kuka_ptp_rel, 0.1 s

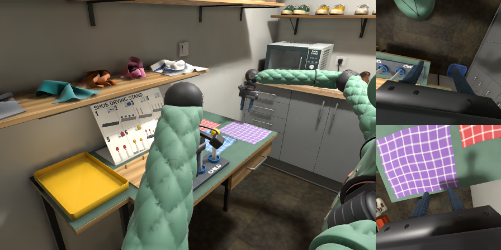R joints 115 64 -115 89 -68 83 -69, 799 -518 101, 0 22 -98, 100 0 0, 44. L joints 117 83 -84 133 -64 111 -125, 461 416 264, 0 0 -100, 0 100 0, 71. Torso joints 477. Base. Camera 119 782 645, 61 -67 -42, -74 -67 0

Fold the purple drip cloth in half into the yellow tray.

SET_base({forward 0.0, left -27.5, turn_left 0.07})
